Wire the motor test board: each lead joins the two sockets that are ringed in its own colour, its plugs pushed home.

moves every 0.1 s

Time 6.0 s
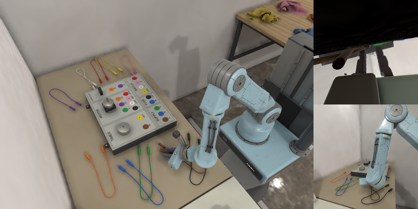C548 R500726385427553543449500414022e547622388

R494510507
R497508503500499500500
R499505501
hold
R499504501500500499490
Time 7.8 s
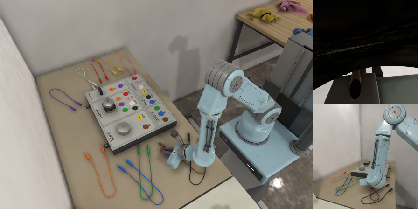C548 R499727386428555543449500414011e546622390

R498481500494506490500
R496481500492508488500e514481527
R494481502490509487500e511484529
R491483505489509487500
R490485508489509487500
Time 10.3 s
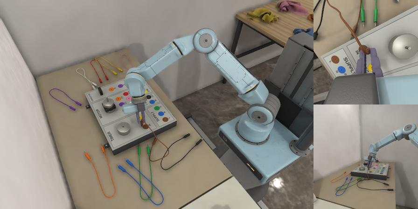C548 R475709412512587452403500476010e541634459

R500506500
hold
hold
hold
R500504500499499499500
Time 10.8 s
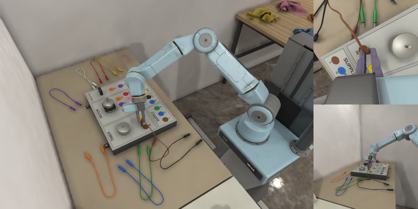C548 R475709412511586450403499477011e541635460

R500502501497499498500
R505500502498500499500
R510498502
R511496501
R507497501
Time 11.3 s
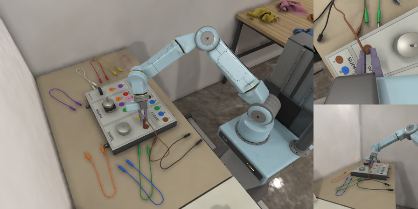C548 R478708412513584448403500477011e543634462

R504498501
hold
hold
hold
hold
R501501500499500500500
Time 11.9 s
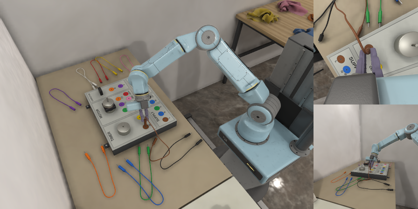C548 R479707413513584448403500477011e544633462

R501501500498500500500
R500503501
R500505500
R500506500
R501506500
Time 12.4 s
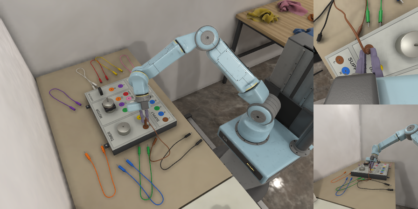C548 R479709413513584446403500477011e543634464

R500505500
hold
hold
hold
hold
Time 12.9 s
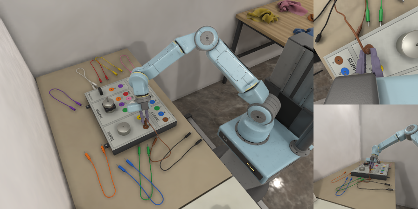C548 R479710413513584446403500477011e543635464

hold
hold
R500507500
R501513500
R500513500
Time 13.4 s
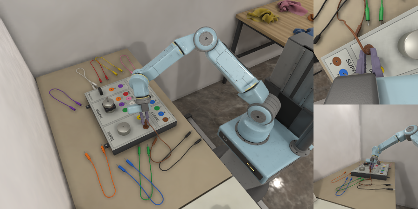C548 R479713413512583446403499477011e542636464

R500508500501500499500
R500506500
R501502500501500500500
R501502500500500500500
hold
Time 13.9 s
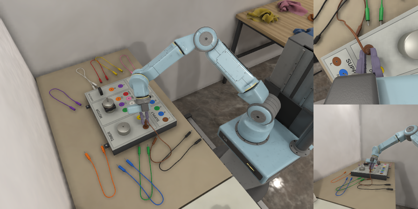C548 R479713413512583446403499477011e542636464

hold
R500502500501500500510
R500502500500500500509
R500501500
hold
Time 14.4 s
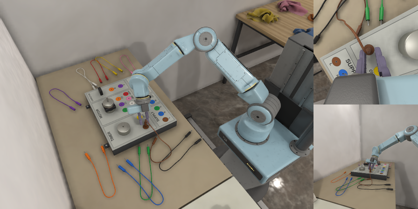C548 R479713413512583446403499477020e542636465

hold
hold
R500498501
R500495503501500500500
R501489505504501500500
R501484507508502501507
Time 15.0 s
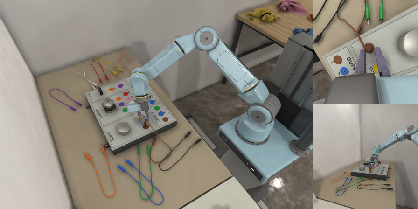C548 R479711414512585448403500477020e544634464

R501482507512503503500
R502482505515505503500
R503482499517505503500
R505483493518504502500
R506486489518504502500
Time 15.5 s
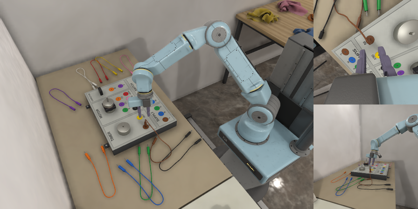C548 R481701415504596473401500485027e550620449

R507489486518505502500
R507493483518505502500
R507495482517505502500
R508498481517505501500
R508500481517504500500
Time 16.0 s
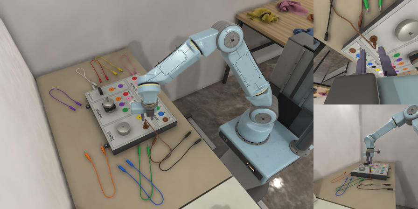C548 R485697406500600505400500495027e553612430

R507504482518504500500
R507508483518505500500
R507512485518505500500
R506515487518505499500
R505517489518504499500e483515474
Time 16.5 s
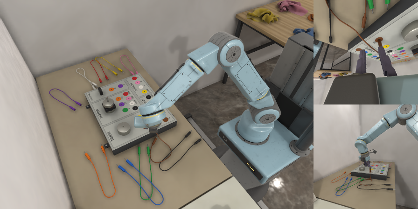C548 R488702397502592538400501505027e549615413

R503518492518504499500
R503518493517505499500
R503519493517505498500
R503520494518504497500
R502520494518504497500
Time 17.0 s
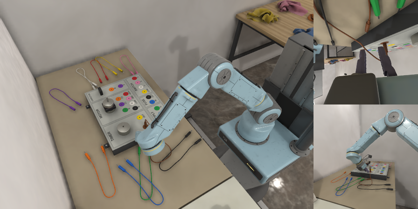C548 R490712393509575566401500514027e539626398

R502520495517505497500
R501519498517505497500
R500515499514504497500
R500510499510502498500
R501506500505501499500
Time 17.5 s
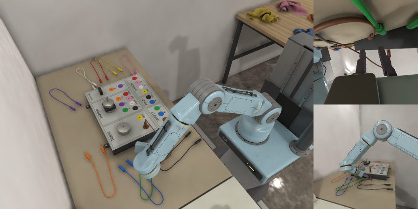C548 R491721392518554582402500522027e533640384

R500504500
hold
R500500500
hold
hold
hold
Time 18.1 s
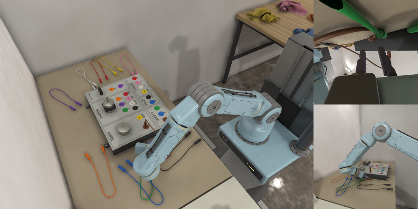C548 R491722392519553583402500522027e532641383

R499502506
R498504512
R499509513
R500513510
R501512506
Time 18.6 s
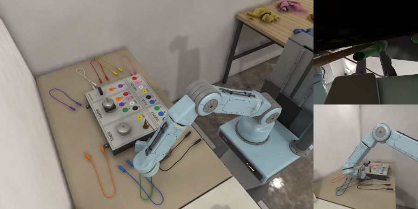C548 R490726397519553583402500522027e530642385

R501508503
R500504501
hold
hold
R500500500499500501473
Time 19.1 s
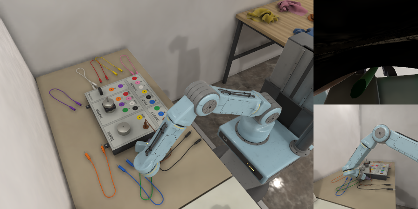C548 R490727398519553583402500522027e530643386

hold
R500500500500500500500
hold
hold
hold
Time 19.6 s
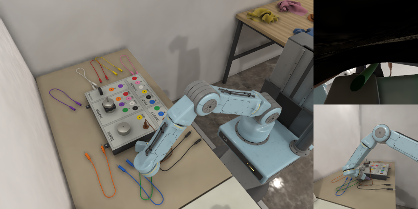C548 R490727398518553583402500522011e530643386

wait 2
R500497499
R500491499499500500500
R500482499496501501500e506485510
R500474500492502502500e510478517
R500468502488503504500e515470524
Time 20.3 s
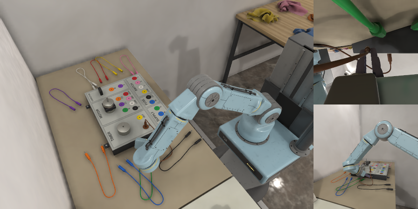C548 R490720397519558579403500523011e532637390

R501466503484504505500
R501466505482504505500
R501466505482504506500
R502467506482504506500
R502467507482504507500
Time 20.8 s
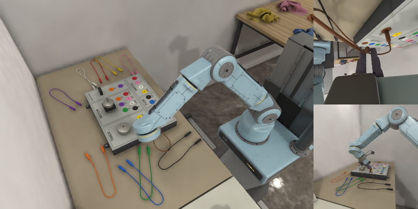C548 R491702400516582555405498530011e544619406

R503467508482504507500
R504467509483504507500
R505469512483503507500
R506472515483503507500
R510480520483504508500
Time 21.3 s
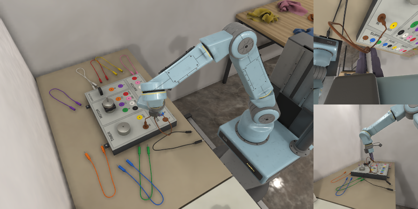C548 R493685405506597525407497537011e561607419

R513490524482504508500
R513504523483503508500
R511516520483503509500
R508522516483503509500
R507525513483503509500
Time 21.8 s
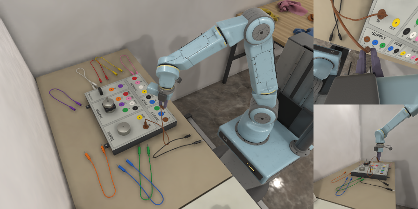C548 R499688417491599493410495543011e576601429

R506526511484503509500
R506526510484503509500
R505527509484503510500
R505527508484503510500
R504521505487503508500
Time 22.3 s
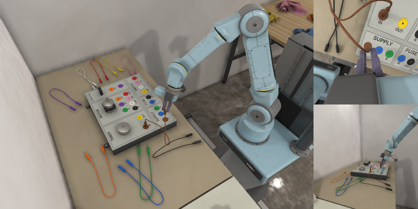C548 R502703422473590465413493549011e577603444

R502514503491502506500e500511535
R501508501
R500504501
hold
hold
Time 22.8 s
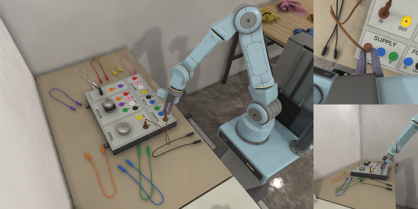C548 R503707423468585458415493551011e576607453

hold
hold
hold
R500503500499500500500
R500506500498500500500
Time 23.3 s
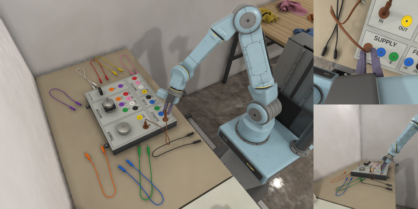C548 R503708423468585457415493552011e576607454

R500507501
R500506500
R500506500
R500507500
hold
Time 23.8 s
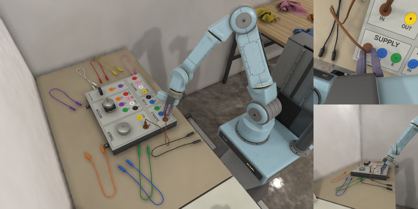C548 R503712423468584457415494552011e574609457

hold
hold
hold
hold
R500502500
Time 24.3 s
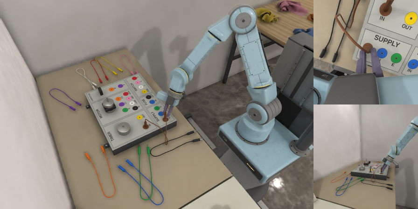C548 R503712423468584457415494552011e573609457

R500507500
R501512500
R501512500
R500509500501500499500
R500506500
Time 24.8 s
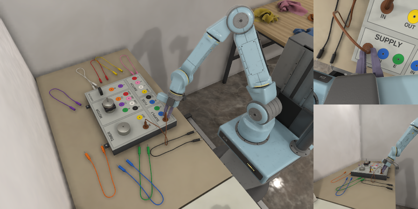C548 R503714423467584456415493552011e572611460

R500503500501500499500
R500502499
hold
hold
R500502500500500500510
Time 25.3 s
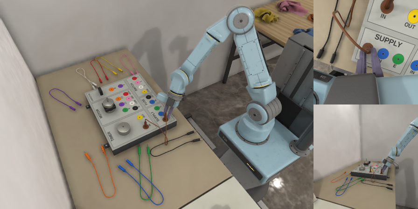C548 R503714423467584457415493552011e572611459

R500502500500500500509
hold
hold
hold
hold
R501496501
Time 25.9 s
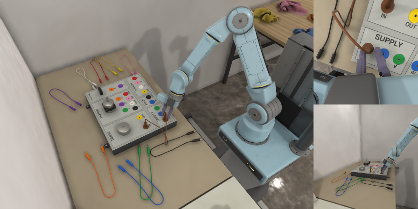C548 R503715423467584457415493552020e572611459

R503492502501501499500
R506485504503501497500
R508479504507501495510
R510474502511503493500
R510473498514504490500
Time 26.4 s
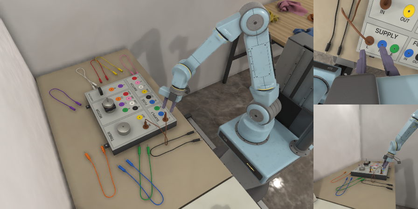C548 R507704424474591469416494554030e579603444

R510473495515504489500
R509474493515504489500
R511476490515503488500
R512478487516503488500
R515483484516504488500
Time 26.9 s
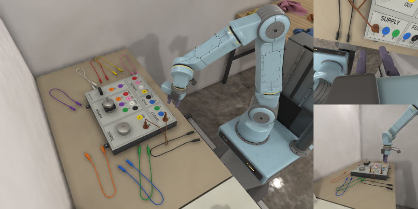C548 R513691419493600498419495559030e586597426

R518488481515504488500
R518496480514503488500
R519503480515503487500
R517511482514503487500
R516518483514503487500
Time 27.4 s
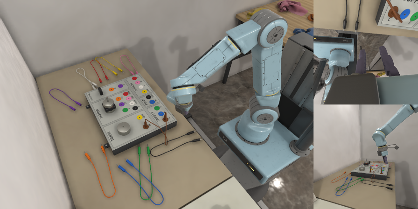C548 R523692409516595525422497563030e581598420

R513523486514504487500
R510526489514503487500e457518494
R508527492514503486500
R507528493513503486500
R506529493513503487500
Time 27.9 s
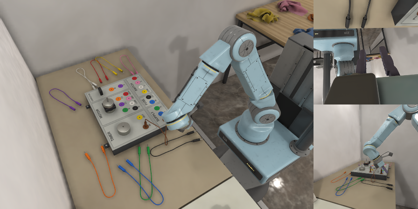C548 R528706404541579546426499567030e558609415

R506528495513503487500
R505529495513503486500
R504528496513503486500
R502522497510502489500
R501515499507502492500
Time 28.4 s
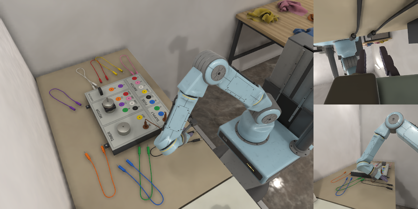C548 R530720402559556559429500571030e538626405

R501509500504501496500
R500504500
R500501500
hold
hold
hold
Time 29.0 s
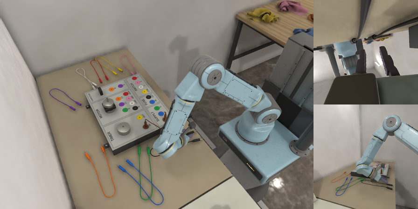C548 R530721402560553560430500571030e535629404

R502502506
R504505512
R505509512
R505513508
R503512504
